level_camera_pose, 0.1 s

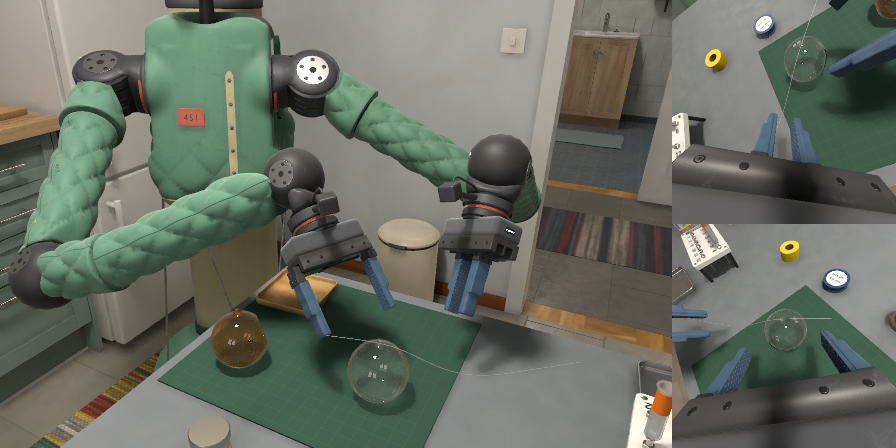R 27 407 597, 41 70 -58, -81 0 -58, 98. L 171 406 616, -30 78 -55, -43 40 81, 20. Camera 1303, 0 42 91, 100 0 0
R507602399541570442419500442098 L543601404470578445457540581020

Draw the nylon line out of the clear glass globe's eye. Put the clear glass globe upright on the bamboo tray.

R508605397541570442419500442098 L541605402469578445457540581020
